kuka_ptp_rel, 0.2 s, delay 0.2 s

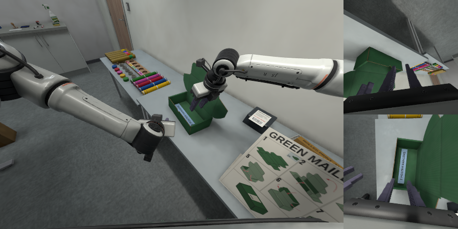R joints 95 38 -97 97 -98 71 38, 555 -139 181, 29 12 -95, 39 -92 0, 43. L joints 101 15 -123 122 -147 77 -61, 497 31 152, 76 -8 -64, 12 99 1, 34. Torso joints 382. Base. Camera 149 -3 570, 68 -2 -74, -3 -100 0

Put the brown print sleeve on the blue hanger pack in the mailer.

R: PTP_REL {A1 3.59, A2 6.62, A3 0.30, A4 7.11, A5 2.91, A6 2.70, A7 0.93}
L: PTP_REL {A1 -0.10, A2 -0.10, A3 -0.04, A4 -0.08, A5 -0.07, A6 0.04, A7 0.05}
